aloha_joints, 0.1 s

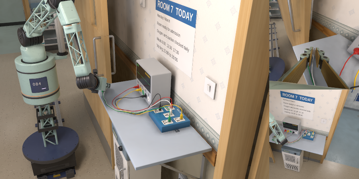R joints -22 55 109 51 69 14, 471 440 46, -70 50 -50, 58 82 0, 12. Torso joints 214. Camera 2124 82 883, -84 28 -46, 33 94 -2
[-0.379, 0.964, 1.900, 0.888, 1.208, 0.245, 0.07, 0.214]

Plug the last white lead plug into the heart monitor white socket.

[-0.338, 0.951, 1.882, 0.994, 1.192, 0.282, 0.00, 0.214]
